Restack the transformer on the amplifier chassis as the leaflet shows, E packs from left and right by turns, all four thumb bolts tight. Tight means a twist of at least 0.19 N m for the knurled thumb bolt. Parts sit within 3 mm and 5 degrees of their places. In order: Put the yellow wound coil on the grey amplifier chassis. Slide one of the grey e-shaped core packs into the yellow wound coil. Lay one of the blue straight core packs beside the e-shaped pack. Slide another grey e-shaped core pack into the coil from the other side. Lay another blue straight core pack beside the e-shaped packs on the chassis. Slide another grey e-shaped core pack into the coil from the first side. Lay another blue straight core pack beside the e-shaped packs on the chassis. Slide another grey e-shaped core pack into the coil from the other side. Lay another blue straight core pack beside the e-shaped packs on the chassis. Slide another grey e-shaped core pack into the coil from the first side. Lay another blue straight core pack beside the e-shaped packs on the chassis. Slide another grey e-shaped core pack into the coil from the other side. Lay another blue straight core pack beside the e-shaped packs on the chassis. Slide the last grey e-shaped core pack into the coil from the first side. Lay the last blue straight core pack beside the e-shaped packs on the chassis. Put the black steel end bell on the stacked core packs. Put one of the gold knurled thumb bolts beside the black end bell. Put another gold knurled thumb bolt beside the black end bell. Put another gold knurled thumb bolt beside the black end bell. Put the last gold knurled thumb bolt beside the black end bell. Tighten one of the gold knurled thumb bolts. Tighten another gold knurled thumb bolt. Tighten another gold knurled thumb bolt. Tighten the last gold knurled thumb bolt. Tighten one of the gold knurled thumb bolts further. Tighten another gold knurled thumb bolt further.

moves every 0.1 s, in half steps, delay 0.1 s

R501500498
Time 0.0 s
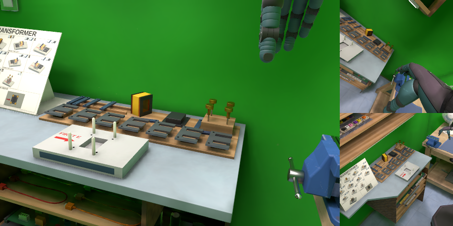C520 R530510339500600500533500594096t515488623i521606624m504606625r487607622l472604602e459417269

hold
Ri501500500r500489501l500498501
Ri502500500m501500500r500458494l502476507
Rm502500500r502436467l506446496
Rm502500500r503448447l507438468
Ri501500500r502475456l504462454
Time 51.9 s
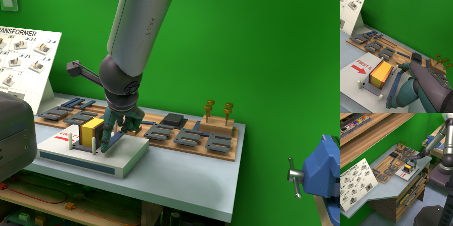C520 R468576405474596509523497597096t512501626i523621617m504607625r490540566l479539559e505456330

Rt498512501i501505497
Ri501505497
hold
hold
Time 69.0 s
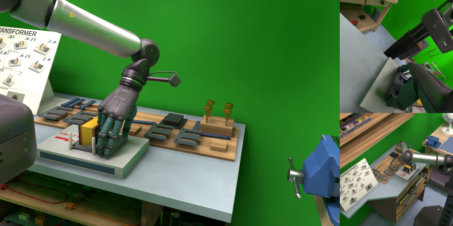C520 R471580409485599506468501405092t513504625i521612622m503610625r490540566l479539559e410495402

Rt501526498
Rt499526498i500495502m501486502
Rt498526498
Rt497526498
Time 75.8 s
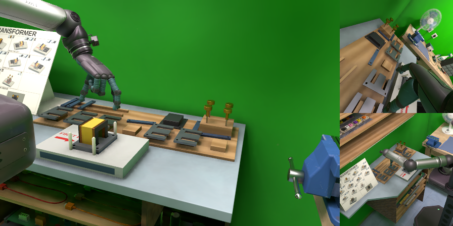C520 R451567447494599488596503473096t515487623i524605625m506607625r490540566l479539559e381490387

R450498585508400501500e475476475
R450498585510402501500e489468484
R450498585509402503500e506454494
R453498583511402504500
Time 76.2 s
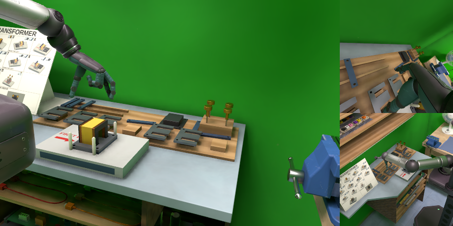C520 R441567463500600491594503534096t515487623i524605625m506607625r490540566l479539559e376486382

R455498584511402506500
R456500582511402506500
R456504580509404505500
R461524571509416505500
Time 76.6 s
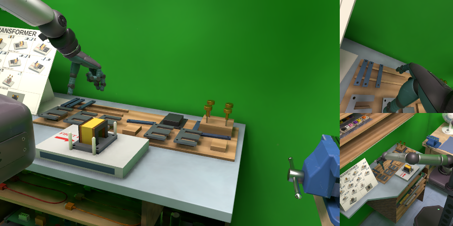C520 R433568478501600495557503582096t515487623i524605625m506607625r490540566l479539559e384474385

R469544559509432505500
R482552536507458504500
R492546518505480504500
R497530503
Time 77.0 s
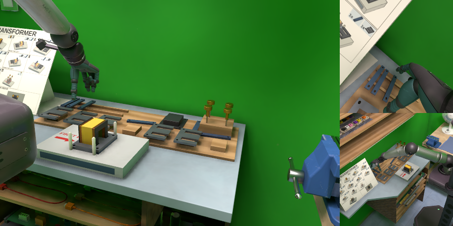C520 R427575489501600500521500598096t515487623i524605625m506607625r490540566l479539559e405468393

hold
hold
R505498497500500500500
R503498497
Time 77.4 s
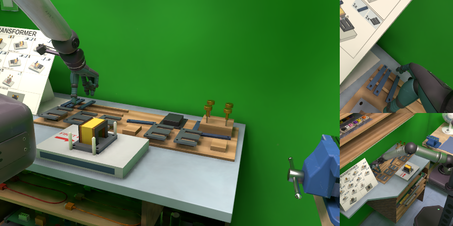C520 R427578489500600500520500598096t515487623i524605625m506607625r490540566l479539559e408470395

Rt500509502i498508497m498507499
Ri498507497
Ri499507497
Rt500503500i500507497
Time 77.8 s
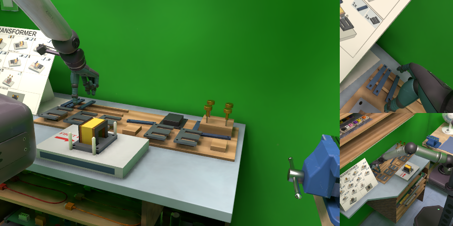C520 R427578489500600500520500598096t515495625i522609623m504613625r490540566l479539559e408470395

hold
Ri500507497
hold
Ri500503498
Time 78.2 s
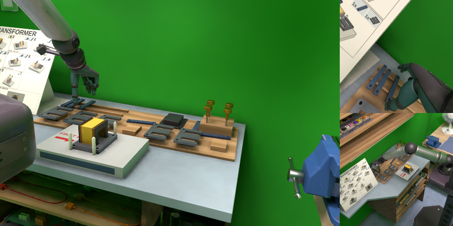C520 R427578489500600500520500598096t515497624i522616619m504613624r490540566l479539559e408470395

hold
hold
R501514496
R501528496
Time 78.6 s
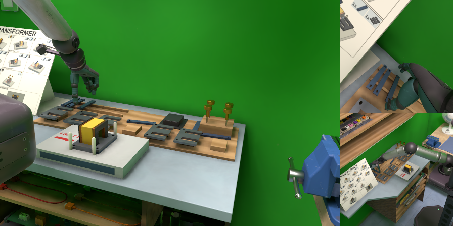C520 R427578489500600500520500598096t515497624i522619618m504613624r490540566l479539559e408470395

R503536497i500500501
R501532498
R501518498
hold
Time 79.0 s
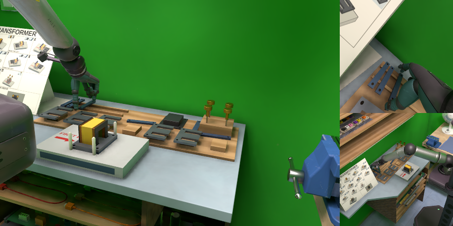C520 R427584489500600500520500598096t515497624i522618619m504613624r490540566l479539559e409473396

hold
hold
Rt500511500m500488502
hold
Rm500490501
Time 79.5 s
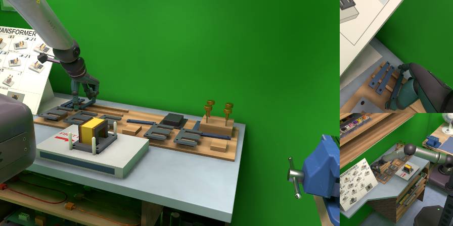C520 R427585489500600500520500598096t515501625i522617619m504608625r490540566l479539559e409474397

Rt499510500m500488501
Rt498512501m500486502
hold
Rt497512502
Rt497512502
Rt498512502
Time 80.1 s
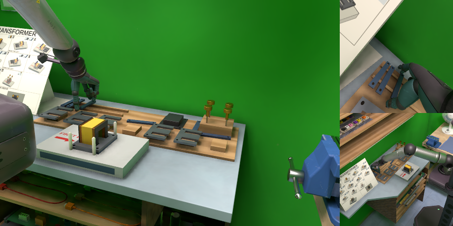C520 R427585489500600500520500598095t514502625i522617619m503607626r490540566l479539559e409474397

hold
R501500496
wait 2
R502480494
R504460489
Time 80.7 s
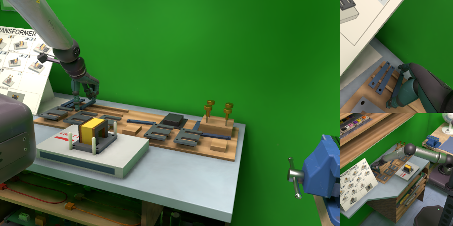C520 R427584489500600500520500598096t513501626i522617619m503607626r490540566l479539559e409474397

R507436466501500496500
R511426436499502491500
R516442396496502486500
R519468367495500484500
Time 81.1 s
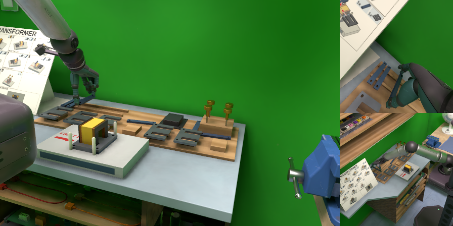C520 R428576484502600500520500598095t513501626i522617619m503607626r490540566l479539559e408465392

R525490350494500481500
R525498344494500481500
R526500342492500478500
R526500342492500478500
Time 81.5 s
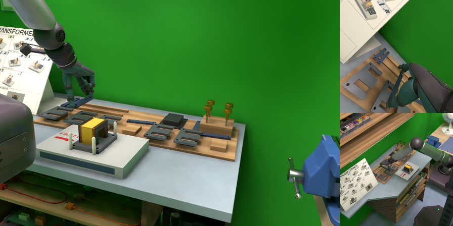C520 R432572459513599497521500598096t513501626i522617619m503607626r490540566l479539559e404451382

R526500342492502478500e465466448
R526500346494502481500e468470451
R524506358494502481500e470482463
R522512379495500484500e470496475
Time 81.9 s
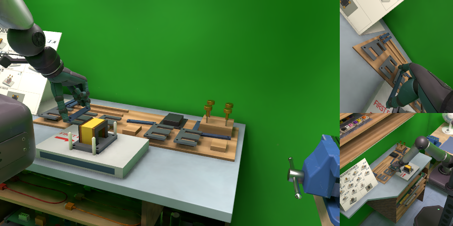C520 R437572431525597493522501598096t513501626i522617619m503607626r490540566l479539559e398443372

R515524417496500488500e480512497
R510532453e489522515
R504526480
R503514492
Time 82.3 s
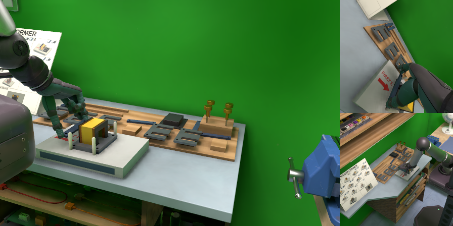C520 R440575415533594491522502598096t513501626i522617619m503607626r490540566l479539559e395444371

hold
hold
hold
R508506496
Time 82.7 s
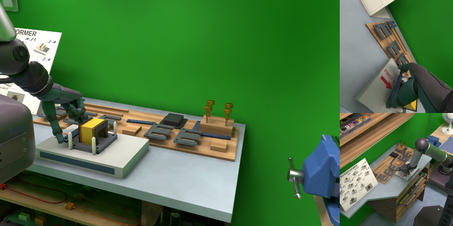C520 R440577414533594491522502598096t513501626i522617619m503607626r490540566l479539559e395445372

R515512494
R517514493
R515512494
R512506496
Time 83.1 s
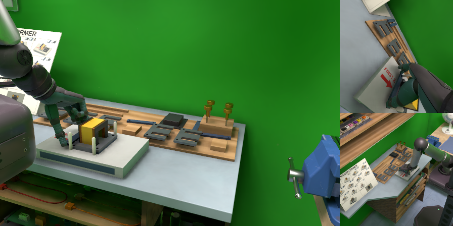C520 R442579413533594491522502598096t513501626i522617619m503607626r490540566l479539559e397446375

R508504496
R506502496
hold
hold
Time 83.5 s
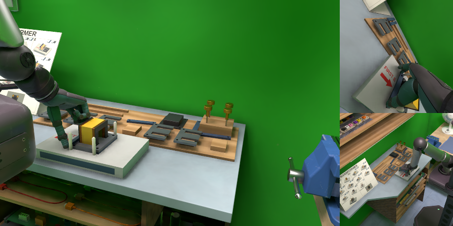C520 R443580413533594491522502598096t513501626i522617619m503607626r490540566l479539559e398447376

Rt503494499i500503498m500508499
Rt504490498m500511497
Rt506486497m500513496
Rt502491498i501504498m500507498
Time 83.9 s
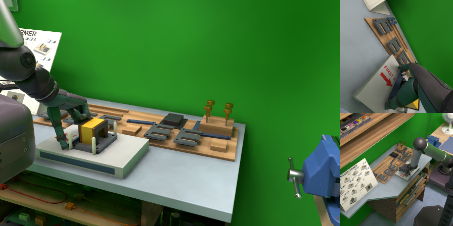C520 R443580413533594491522502598096t516495625i522616620m503615624r490540566l479539559e399447376

Rt499496499m501499500
Rt497499500
Rm501496501
Rt499499500m500498501
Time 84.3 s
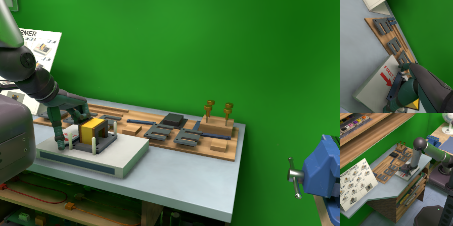C520 R443580413533594491522502598096t516488623i523620618m504616623r490540566l479539559e399447376

hold
hold
R491498501502496513500
R482494502504492525500
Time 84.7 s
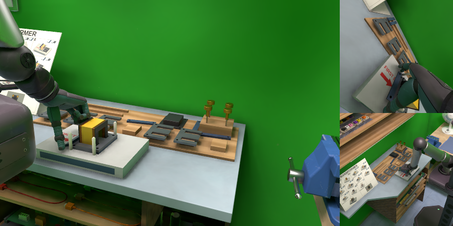C520 R443580413532594491522502598096t515488623i523620617m504615624r490540566l479539559e399447376

R486494504505492523500
hold
R496498499
hold
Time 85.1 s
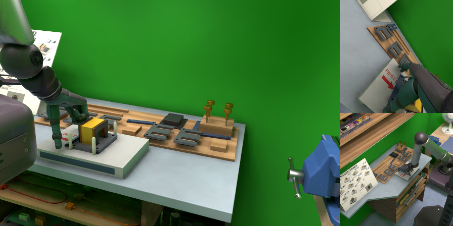C520 R440580414522597494518502598096t515487623i523620617m504615624r490540566l479539559e411443378

hold
Rt500511502m500492501
Rt498517502m500487503
Rt499517501m500487502
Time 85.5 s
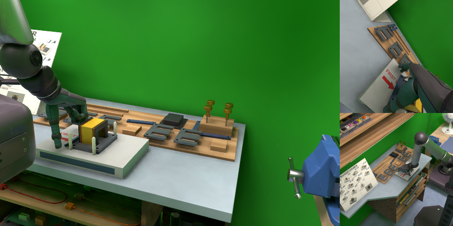C520 R440580414522597494517502598096t515493624i523620617m504611625r490540566l479539559e411443378

Rt500515500m500490501
Rt501512499m500493500
Rt501514499m500495499
Rt500510499m500496499
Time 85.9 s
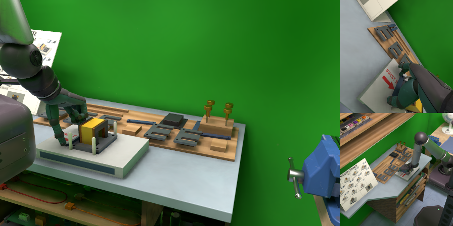C520 R440580414522597494517502598083t515512624i523620617m504598626r490540566l479539559e411443378

Rt500503500m500498499
Rt500497500
Rt500494501
Rm500501500
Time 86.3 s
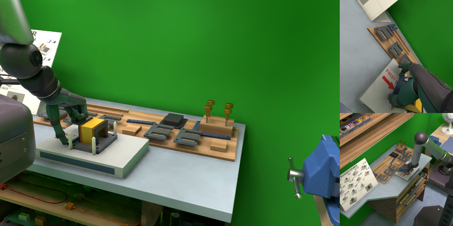C520 R440580414522597494517502598077t515516624i523620617m504595625r490540566l479539559e411443378

Rt500497500
hold
R501494498
R498470499
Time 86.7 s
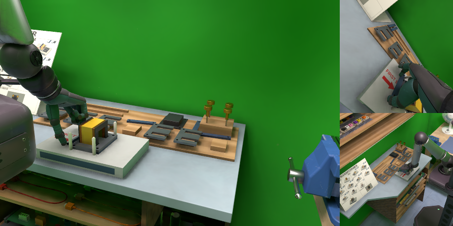C520 R440580414522597494517502598081t515512624i523620617m504596625r490540566l479539559e411443378

R494444498
R494424498
R497424497
R501448498
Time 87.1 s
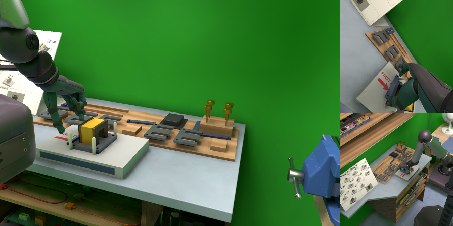C520 R439570414522597494517502598081t515512624i523620617m504596625r490540566l479539559e410436370

R501474498
hold
hold
hold
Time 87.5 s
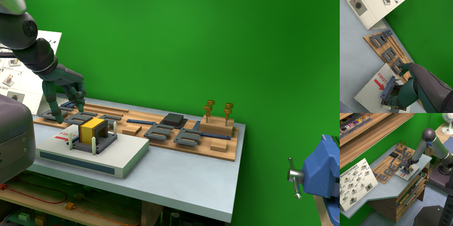C520 R439566414522597494517502598081t515512624i523620617m504596625r490540566l479539559e409432364

hold
Rt514507501i500504497m500504500r500500501
Rt541529494i502512491m500514499r500500517l500499504
Rt553552478i503516487m500534494r496527548l496507529
Rt539568461i503519483m500544485r492578546l488541545
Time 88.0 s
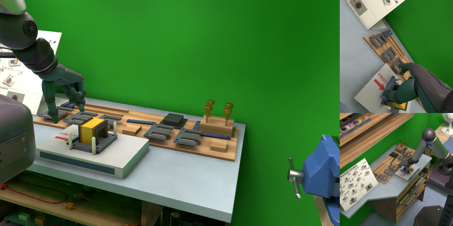C520 R439566414522597494518502598073t543527624i524625614m504605625r490539576l479538562e409432364

Rt500569453i503517483m500537482r493598516l479578524
Rt488544468i501510490m500519487r497575488l481573500
Rt487520486i500503496m500510491r500534481l495545484
Rt495502499i497491508m500497502r500511491l500510493
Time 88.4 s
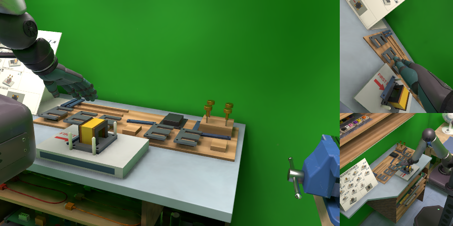C520 R439566414522597494518502598029t561600576i526641600m504648608r483636605l459613594e409432364

Rt497486510i491460525m499460519r500481512l502496503
Rt489472513i491429527m500411506r504428515l507460514
Rt478459509i495421515m502406469r507403481l515428494
Rt468456498i499447502m503438450r506425454l516432469
